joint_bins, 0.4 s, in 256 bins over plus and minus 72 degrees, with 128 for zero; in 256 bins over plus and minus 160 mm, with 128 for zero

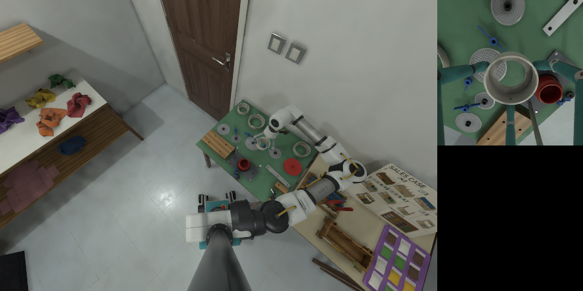R joints 91 74 -86 107 -91 92 74, 462 -350 179, 1 0 -100, -75 66 -1, 79, tips 0 -44 198, 40 24 199, -40 24 199. Torso joints 317. Base. Camera 88 -16 1079, 39 -3 -92, -9 -100 -1

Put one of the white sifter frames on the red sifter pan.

134 123 131 147 134 133 157 93 128 128 128 128 128 128 128 128 128 131 128 128 128
